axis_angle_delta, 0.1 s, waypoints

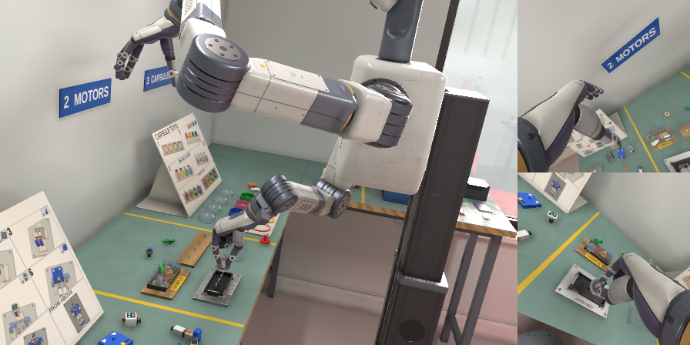R 362 75 87, 3 0 -100, 100 2 3, 1, tips 15 36 124, 16 58 125, 7 45 64, -10 41 58, -22 41 52. L 568 126 514, 0 0 -100, -100 0 0, 96, tips 15 12 123, 21 -106 124, 4 -106 125, -13 -107 122, -28 -104 102. Camera 133 1205 688, 14 -94 -30, -97 -19 13

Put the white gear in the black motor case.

right position: 0.7 2.3 -1.9; rotation: 0.06 -0.23 -0.97 1.6; gripper: 0.0; thumb: 0.1 0.7 -0.2; index: 0.1 -0.6 -0.2; middle: 0.0 0.0 0.0; ring: 0.0 0.0 0.0; little: 0.1 -0.1 0.1
left position: 0.0 0.0 0.0
